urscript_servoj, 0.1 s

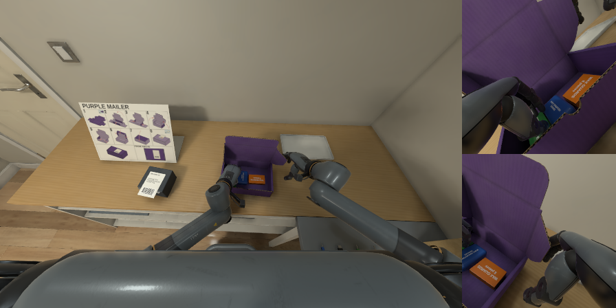R joints -15 61 -27 128 15 -39 59, 452 -233 127, 9 25 -96, 99 4 10, 63, tips 17 7 123, 27 87 125, 6 86 125, -16 86 121. L joints -4 19 -54 98 -41 -39 61, 456 -23 45, 34 -11 -94, -88 31 -35, 15, tips 17 -31 124, 25 -63 125, 6 -63 124, -14 -63 121. Torso joints 766. Base. Head 0 55. Camera 120 -1 710, 58 0 -82, 0 -100 0
servoj([-0.2643, 1.0732, -0.4650, 2.2410, 0.2693, -0.6885, 1.0222]) # right
rq_move(87) # right
set_thumb([0.017, 0.007, 0.123]) # right
set_index([0.027, 0.087, 0.125]) # right
set_middle([0.006, 0.086, 0.125]) # right
set_ring([-0.016, 0.086, 0.121]) # right
servoj([-0.0648, 0.3232, -0.9403, 1.7100, -0.7108, -0.6845, 1.0636]) # left
rq_move(214) # left
set_thumb([0.017, -0.031, 0.124]) # left
set_index([0.025, -0.063, 0.125]) # left
set_middle([0.006, -0.063, 0.124]) # left
set_ring([-0.014, -0.063, 0.121]) # left
set_torso([0.766])
set_base([0.000, 0.000, 0.0000])
set_head([0.0015, 0.9589])

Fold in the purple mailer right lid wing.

servoj([-0.3153, 0.9235, -0.4882, 2.2449, 0.0665, -0.7220, 1.1143]) # right
rq_move(91) # right
set_index([0.027, 0.084, 0.125]) # right
servoj([-0.0712, 0.3174, -0.9367, 1.6714, -0.7311, -0.6647, 1.0863]) # left
rq_move(135) # left
set_thumb([0.016, -0.002, 0.125]) # left
set_base([0.000, 0.000, 0.0002])
